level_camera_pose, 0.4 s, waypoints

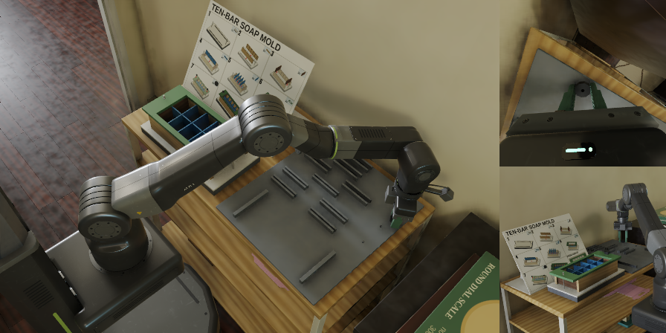R 376 1080 694, 0 100 0, -21 0 -98, 28. Base. Camera 1824, 0 78 63, 100 0 0
R594770423500600500479500402028 B500500500

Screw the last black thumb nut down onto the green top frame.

R584761429506600501488502401018
